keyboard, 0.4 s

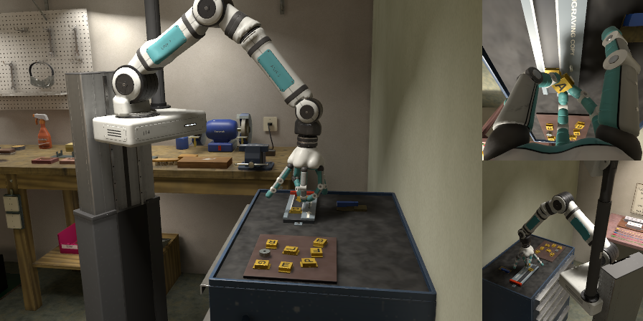R 172 413 1309, -6 100 -2, 39 1 -92, 22, tips 0 -19 145, 90 -29 145, 10 16 145, -10 16 145, -99 -32 140. Camera 475, -1 22 97, 100 3 0

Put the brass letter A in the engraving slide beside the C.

> a29 f15 s41 e28 x15
